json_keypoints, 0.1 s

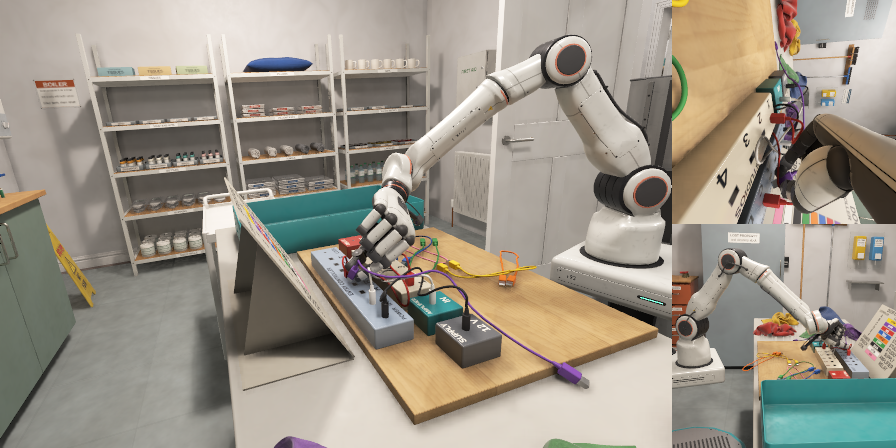R 724 -229 83, 77 -14 -62, 26 96 11, 0, tips 5 56 173, 25 75 177, 10 64 89, -14 61 80, -31 59 72. Base. Camera 1133 312 388, -53 -80 -29, -82 57 -6
{"arm": {"points": [631.4, -212.8, 157.4, 721.3, -238.6, 81.7, 726.5, -219.4, 83.9], "thumb": [5.5, 56.2, 173.5], "index": [25.1, 74.9, 176.7], "middle": [9.6, 64.1, 88.7], "ring": [-14.3, 61.5, 79.7], "little": [-31.1, 59.1, 72.2]}, "base": [0.0, 0.0, 0.000]}

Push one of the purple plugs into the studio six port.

{"arm": {"points": [631.6, -211.9, 167.2, 721.7, -237.8, 91.6, 726.8, -218.6, 93.8], "thumb": [23.5, 77.2, 167.5], "index": [27.1, 55.9, 168.8], "middle": [9.5, 64.1, 88.6], "ring": [-14.4, 61.6, 79.3], "little": [-31.1, 60.2, 71.2]}, "base": [-0.1, 0.0, 0.000]}
